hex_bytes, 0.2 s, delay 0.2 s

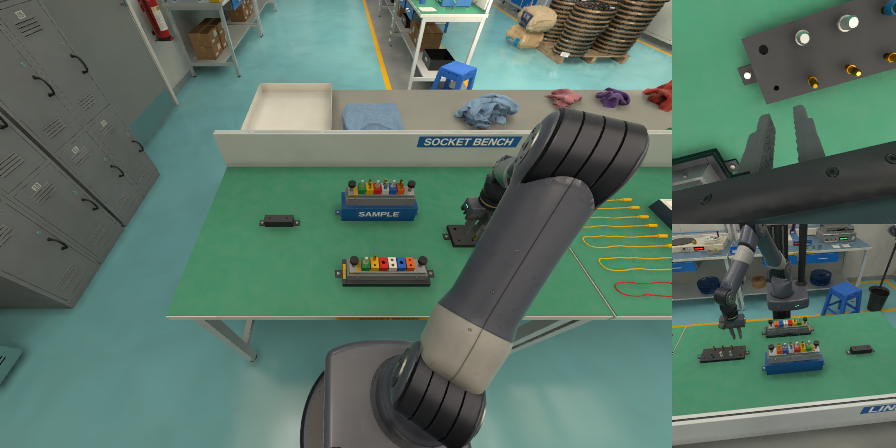R 415 623 470, 0 100 -1, 100 0 0, 21. Base. Head 0 52. Camera 713, 0 78 62, 100 0 0

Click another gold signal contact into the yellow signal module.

82285B859800800800CE3800800800800800
